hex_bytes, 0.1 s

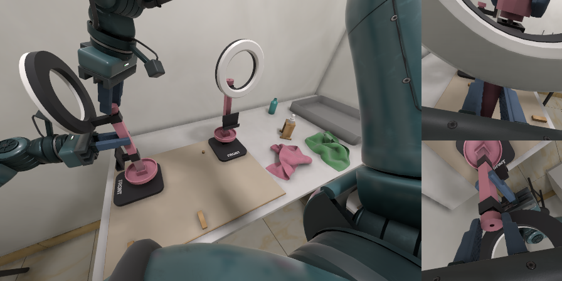R -233 147 305, -45 89 1, -3 0 -100, 29. L -239 248 305, 91 10 40, 41 0 -91, 21. Base. Head -24 40. Camera 465, 0 64 76, 100 0 0

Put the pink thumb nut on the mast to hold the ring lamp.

7FF80080080180B800FFF800800800800800800FFF800800800800800
